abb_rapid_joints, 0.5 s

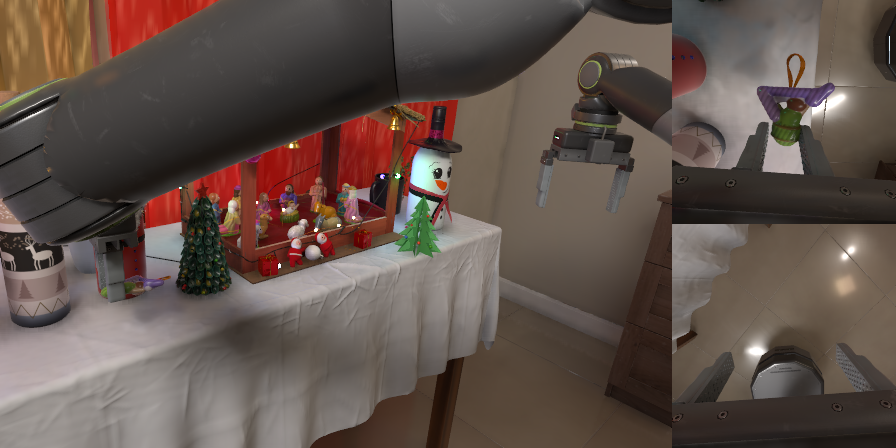R joints 62 -9 50 3 -108 21, 656 -30 952, 0 0 -100, 0 -100 0, 110. L joints 10 62 63 61 -86 109, 411 669 850, 1 0 -100, -75 -66 -1, 32. Torso joints 745. Camera -167 355 1170, 94 3 -33, 5 -100 7
T_ROB_R: MoveAbsJ [61.8,-8.7,49.9,2.9,-108.5,21.1], vmax, fine, tool0;
T_ROB_R: g_MoveTo 110.0;
T_ROB_L: MoveAbsJ [9.9,62.3,62.6,61.3,-85.7,109.4], vmax, fine, tool0;
T_ROB_L: g_MoveTo 32.2;
Set_torso [745.3];

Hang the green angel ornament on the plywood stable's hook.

T_ROB_R: MoveAbsJ [61.8,-8.7,49.8,3.0,-108.4,21.1], vmax, fine, tool0;
T_ROB_L: MoveAbsJ [-3.0,66.8,72.4,76.1,-62.9,112.9], vmax, fine, tool0;
T_ROB_L: g_MoveTo 15.2;
